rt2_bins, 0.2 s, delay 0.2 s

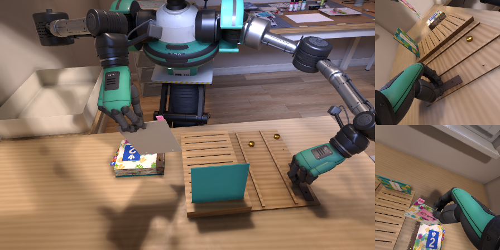R 591 -18 235, -18 20 -96, 98 -2 -19, 0, tips 14 41 124, 24 52 126, 6 54 125, -10 42 56, -22 42 51. L 552 412 27, 0 0 -100, -20 98 0, 6, tips 15 -34 124, 23 -53 125, 6 -56 126, -10 -42 57, -22 -42 51. Base. Camera 990 154 570, -76 -11 -64, -12 99 -3

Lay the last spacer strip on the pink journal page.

0 129 117 124 139 148 111 255 128 128 128 128 128 128 128 128 128 128 128 128 128 128 128 127 130 163 129 129 128 255 128 128 128 128 128 128 128 128 128 128 128 128 128 128 128 128 128 128
